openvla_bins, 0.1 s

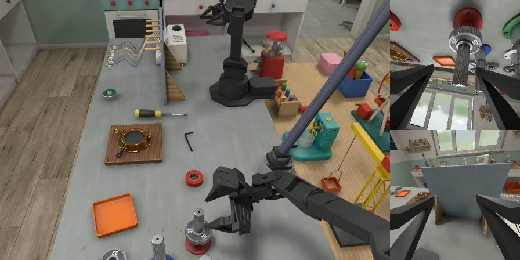R 45 -466 1259, -90 41 -16, -39 -58 71, 66. L 33 201 731, -74 43 51, -2 74 -67, 66. Camera 770, 1 -75 -66

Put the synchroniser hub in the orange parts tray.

128 128 128 128 128 128 255 128 130 129 126 128 129 255
